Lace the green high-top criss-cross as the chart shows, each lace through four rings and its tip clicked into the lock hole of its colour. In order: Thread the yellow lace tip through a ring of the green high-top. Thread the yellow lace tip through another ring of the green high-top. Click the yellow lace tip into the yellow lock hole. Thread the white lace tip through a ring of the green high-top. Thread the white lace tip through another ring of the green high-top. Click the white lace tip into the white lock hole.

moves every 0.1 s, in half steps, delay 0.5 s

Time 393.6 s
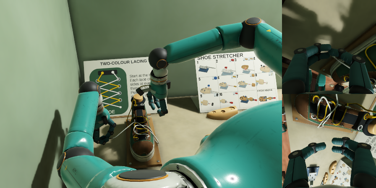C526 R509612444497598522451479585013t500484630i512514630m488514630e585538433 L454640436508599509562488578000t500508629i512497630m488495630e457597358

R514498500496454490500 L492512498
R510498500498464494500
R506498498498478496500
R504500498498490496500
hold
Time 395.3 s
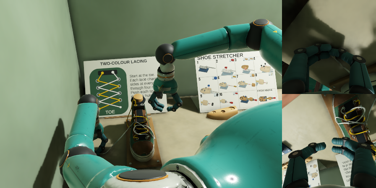C526 R516611444500599513405496530013t500484630i512514630m488514630e590540435 L446651432501600501560499580000t500509629i512496629m488494630e457598357

Lt500508501m500493500
hold
Lt500504501m500496500
Lt500502500m500498500
Lm500499500
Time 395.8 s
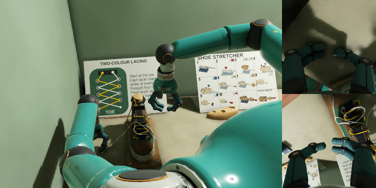C526 R516611444500599514405496530013t500484630i512514630m488514630e590540435 L446651432500600501560499580029t500525630i512478630m488478631e457598357

Lm500501500
Lt500497500i500501500m500500501
R500500500500494500500 L500496500t500494499i500502500m500502500
R500500500500482498500 L500488500t500492498i500504499m500504499
R502502500498464496500e504498500 L502476502500514500500t500493498
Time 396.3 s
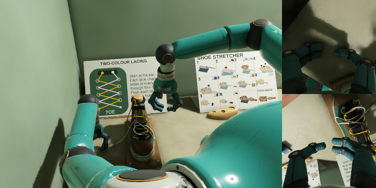C526 R516611444500599513405496530013t500484630i512514630m488514630e590540435 L446651432501600501560499580037t500529630i512476630m488474630e457598357

R504502498496442494500 L506466502500538500500t500501500i500498500m500501500
R506502496494426492500 L510468500500566500500t500503502m500499501
R506504496494420492500 L510478502500590500500
R504504498496418494500e506506502 L510486502498602500500
R504504496498418494500 L510488502498604498500
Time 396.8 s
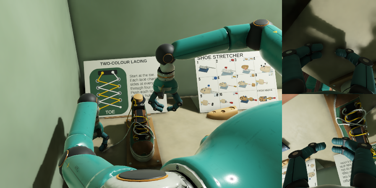C526 R516611444499599513401497515013t500484630i512514630m488514630e590540435 L446649432500600501563499577027t500522628i512479630m488477630e456597357

R502504494500416496500 L510490500500606498500
R502506496500416500500 L510494500500606498500
R502506496502416504500e520508504 L510498502498606498500
R502506496504418506500 L510498502498606498500e494482504
R500506494510418506500 L510500502500604498500e492484500
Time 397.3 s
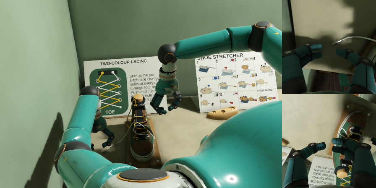C526 R517612442499600508417503444013t500484630i512514630m488514630e592542436 L449642432501600501600499505031t500525630i512476630m488476631e454593358

R498506494518420510500 L510500502500604498500
R498508494524422516500 L512502500500606498500
R500508496528424520500 L514500502500606498500
R500510494534428525500e560510497 L512500502500606500500
R498510494538432529500e564510495 L512500500498606500500
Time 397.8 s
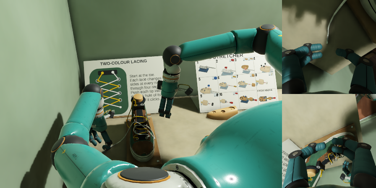C526 R517614441490599508483506402013t500484630i512514630m488514630e598544436 L452641433501600500557499418031t500525630i512476630m488476631e452589358

R498510494543440531500e566520493 L510500500498606498500
R500512496551448533500 L512500502498606498500
R498508496553454537500e568556489 L510498502500602498500
R500512494553462537500e564580487 L512504500500598498500
R500508496547472533500e554576485 L510504500500598498500
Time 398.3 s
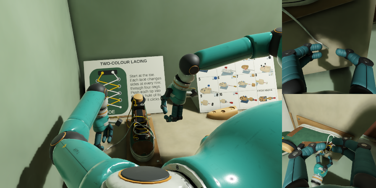C526 R516616440460590519546537419013t500484630i512515630m488514630e612547436 L455642433500600499460499408031t500525630i512476630m488476631e452587359

R498502498536480525500 L510502502502602498500
R498502500522488516500 L510504502502604498500
L510506500500600498500
R500502502 L508504500500588498500
L506504500500564498500
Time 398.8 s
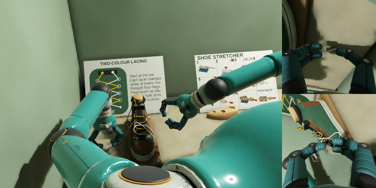C526 R515618438426559532551581470013t500484630i512515630m488514630e629563433 L459642433499600499402499481031t500525630i512476630m488476631e451585359

R500502500500500500500 L504502500500538500500
L502500502500516500500
R500500500
hold
hold
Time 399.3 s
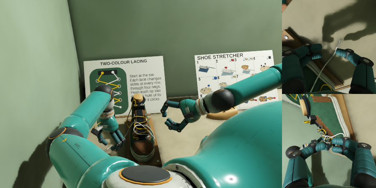C526 R515618438420550533546587480013t500484630i512515630m488514630e633568432 L461643434500600501421500561031t500525630i512476630m488476631e451585359

hold
L500500500500496500500
L498502504500490500500
L494504508500482500500
L492504510502474500500
L490504512502470500500
L490506512500468500500
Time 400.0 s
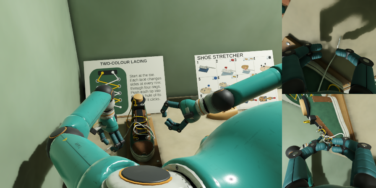C526 R515618438420550533546587481013t500484630i512515630m488514630e633568432 L461643434500600501425500566031t500525630i512476630m488476631e451585359

L492506514500468500500
L490508514500470500500
L490512514500474500500
L490518512500480502500
L494524508502490502500
